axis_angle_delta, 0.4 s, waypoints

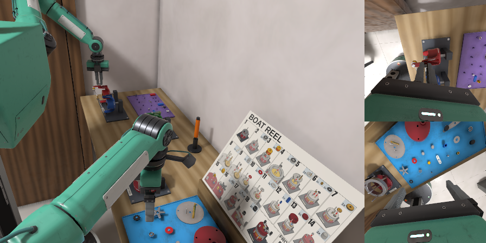R 518 -256 998, 0 0 -100, 0 -100 0, 110. L 200 642 941, 0 0 -100, 100 9 0, 8. Base. Camera 530 -764 1536, 9 86 -50, 100 -6 8

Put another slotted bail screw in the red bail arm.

right position: 0.0 0.0 0.0; rotation: 0.99 0.13 0.01 0.1
left position: 0.0 0.0 -0.5; gripper: 0.0
base: 0.0 0.0 0.0
